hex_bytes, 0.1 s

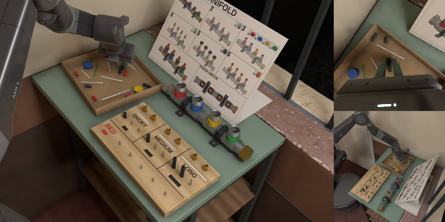R -101 828 1017, 10 90 42, 97 0 -23, 19. Base. Camera 855, 5 72 70, 100 -7 0

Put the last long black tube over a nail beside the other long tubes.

7F7805813800800800D44800800800
